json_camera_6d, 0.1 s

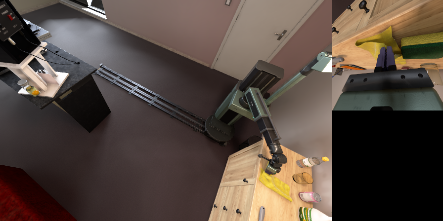R 825 496 1055, 3 80 60, 74 -42 52, 2. Base. Camera 1937, 8 -53 -84
{"arm": {"position": [0.825, 0.496, 1.055], "rotation": [-0.671, -0.429, 0.604, 0.741, -0.419, 0.525], "gripper": 0.002}, "base": [0.000, 0.000, 0.000]}

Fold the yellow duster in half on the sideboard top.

{"arm": {"position": [0.826, 0.493, 1.058], "rotation": [-0.669, -0.435, 0.602, 0.742, -0.427, 0.517], "gripper": 0.000}, "base": [0.000, 0.000, 0.000]}
